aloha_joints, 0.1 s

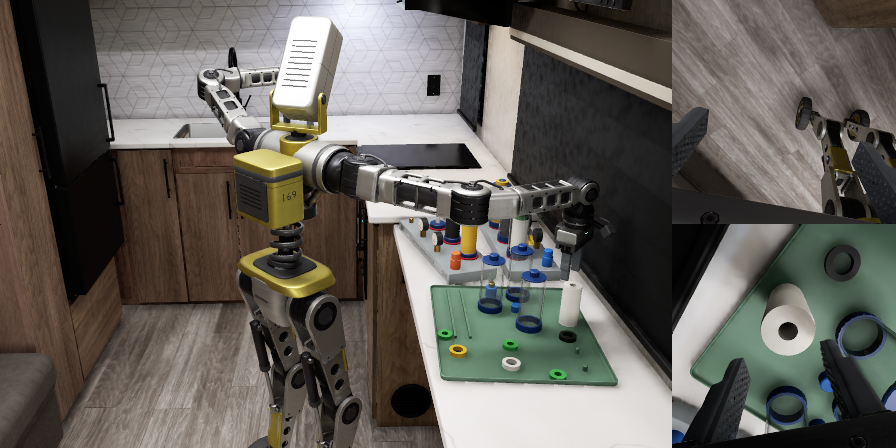R joints 81 84 -81 63 -91 90 63, 364 -636 141, 0 1 -100, -99 -11 0, 55. L joints -7 116 17 106 117 -91 22, 359 395 296, 0 0 -100, 0 -100 0, 110. Torso joints 479. Base. Camera -1020 -1314 862, 62 69 -38, 74 -67 -1
[-0.118, 2.027, 0.293, 1.856, 2.049, -1.585, 0.385, 1.00, 1.409, 1.464, -1.408, 1.103, -1.581, 1.566, 1.101, 0.50, 0.479, 0.000, 0.000, 0.000]

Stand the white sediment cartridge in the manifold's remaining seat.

[-0.119, 2.028, 0.293, 1.856, 2.049, -1.585, 0.384, 1.00, 1.394, 1.460, -1.411, 1.053, -1.578, 1.548, 1.099, 0.50, 0.479, 0.000, 0.000, 0.000]
